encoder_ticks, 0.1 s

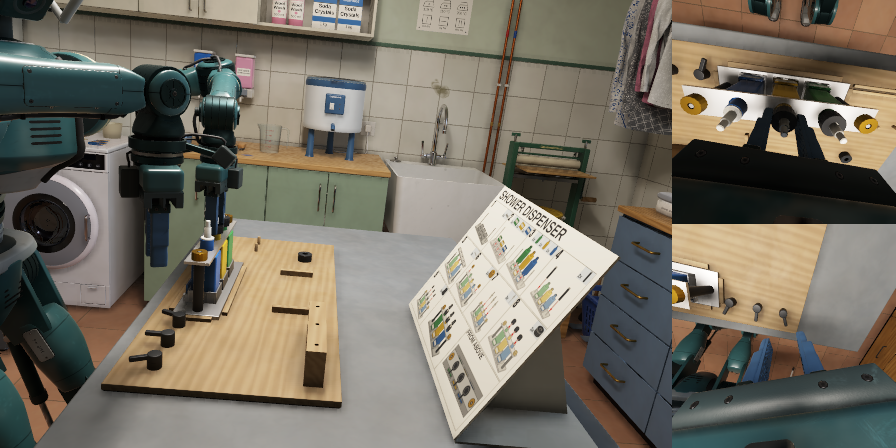R joints 115 69 -108 117 -80 91 22, 390 -306 184, 0 -1 -100, 42 -91 1, 35. L joints 103 14 -103 98 -79 79 -104, 410 -6 140, 0 0 -100, 10 99 0, 32. Torso joints 422. Base. Camera 590 -981 426, 5 96 -26, 99 -2 10
3352,2829,818,3382,1133,3081,2303,35,3220,2203,879,3162,1153,2948,864,32,422,0,0,2048

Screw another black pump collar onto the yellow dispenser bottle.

3352,2829,818,3381,1134,3081,2302,35,3206,2204,893,3163,1139,2960,534,0,422,0,0,2048
